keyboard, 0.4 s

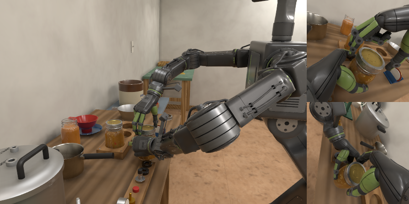R -22 370 904, 0 100 1, -67 1 -74, 85, tips 15 -3 124, 24 96 125, 6 97 125, -10 40 66, -22 39 59. L -25 436 898, 17 50 85, 98 0 -19, 72, tips 15 -3 124, 23 -90 126, 7 -90 125, -10 -43 56, -22 -41 51. Base. Camera 500, 0 27 96, 100 -1 0

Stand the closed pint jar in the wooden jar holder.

R> a1 f1 w1 q32 L> x15
